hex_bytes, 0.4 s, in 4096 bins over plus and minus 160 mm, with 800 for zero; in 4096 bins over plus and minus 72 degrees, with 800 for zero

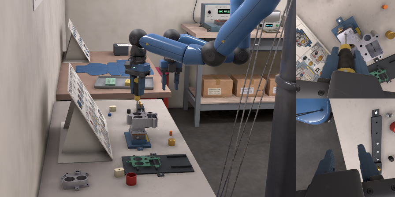R 110 569 2014, 0 100 0, -99 0 -14, 46. L -33 547 1858, 0 100 0, 82 0 -58, 28. Base. Camera 746, 1 30 96, 100 -2 0

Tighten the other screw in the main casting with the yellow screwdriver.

8008008008008008008398038027C07FC7FE797FFF800800800
